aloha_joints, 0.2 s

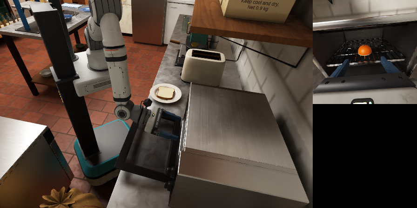R joints 99 50 115 123 69 13, 143 -615 970, 69 -69 -22, -71 -70 0, 96. Torso joints 567. Camera -214 -952 1525, 44 60 -67, 83 -55 5
[1.722, 0.871, 2.001, 2.144, 1.198, 0.230, 0.88, 0.567]

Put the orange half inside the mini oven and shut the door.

[1.824, 0.863, 2.090, 2.068, 1.275, 0.166, 0.88, 0.567]
